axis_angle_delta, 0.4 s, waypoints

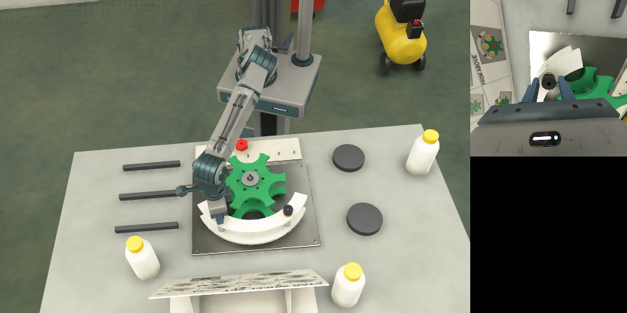R 724 106 128, 0 0 -100, -85 -53 0, 38. Base. Camera 1307 450 1259, -56 -26 -79, -34 94 -7

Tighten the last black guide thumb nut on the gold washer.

position: 0.0 0.0 0.1; rotation: 0.00 0.00 1.00 51.4
base: 0.0 0.0 0.0
